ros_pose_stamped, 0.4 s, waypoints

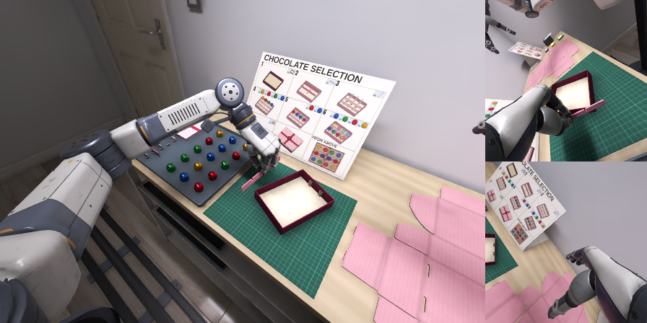R 477 -318 272, 0 0 -100, 100 0 0, 96, tips 15 -12 123, 21 106 124, 4 106 125, -13 107 122, -28 104 102. L 519 70 68, -1 -11 -99, 37 92 -11, 0, tips 15 -38 124, 17 -51 125, 6 -44 68, -10 -42 61, -21 -40 55. Base. Head 15 44. Camera 129 22 483, 69 19 -70, 26 -96 0
right_pose: {position: {x: 0.4765, y: -0.3184, z: 0.2717}, orientation: {x: 0.707, y: 0.707, z: 0.000, w: 0.000}}
right_gripper: {position: 0.0960}
right_thumb: {thumb_x: 0.0150, thumb_y: -0.0120, thumb_z: 0.1231}
right_index: {index_x: 0.0211, index_y: 0.1056, index_z: 0.1242}
right_middle: {middle_x: 0.0040, middle_y: 0.1063, middle_z: 0.1253}
right_ring: {ring_x: -0.0125, ring_y: 0.1067, ring_z: 0.1216}
right_little: {little_x: -0.0281, little_y: 0.1044, little_z: 0.1022}
left_pose: {position: {x: 0.5194, y: 0.0697, z: 0.0685}, orientation: {x: 0.190, y: 0.980, z: -0.055, w: 0.004}}
left_gripper: {position: 0.0000}
left_thumb: {thumb_x: 0.0152, thumb_y: -0.0384, thumb_z: 0.1245}
left_index: {index_x: 0.0167, index_y: -0.0509, index_z: 0.1254}
left_middle: {middle_x: 0.0063, middle_y: -0.0440, middle_z: 0.0684}
left_ring: {ring_x: -0.0097, ring_y: -0.0416, ring_z: 0.0606}
left_little: {little_x: -0.0213, little_y: -0.0400, little_z: 0.0551}
base: {forward: 0.0000, left: 0.0000, turn_left: 0.000}
head: {pan: 0.268, tilt: 0.773}

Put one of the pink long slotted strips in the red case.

right_pose: {position: {x: 0.4764, y: -0.3186, z: 0.2718}, orientation: {x: 0.707, y: 0.707, z: 0.000, w: 0.000}}
left_pose: {position: {x: 0.5009, y: -0.0007, z: 0.0666}, orientation: {x: 0.325, y: 0.943, z: -0.064, w: 0.006}}
left_thumb: {thumb_x: 0.0161, thumb_y: -0.0458, thumb_z: 0.1221}
left_index: {index_x: 0.0168, index_y: -0.0473, index_z: 0.1242}
left_middle: {middle_x: 0.0062, middle_y: -0.0440, middle_z: 0.0688}
left_ring: {ring_x: -0.0098, ring_y: -0.0417, ring_z: 0.0604}
left_little: {little_x: -0.0210, little_y: -0.0400, little_z: 0.0551}
base: {forward: 0.0000, left: -0.0001, turn_left: 0.000}
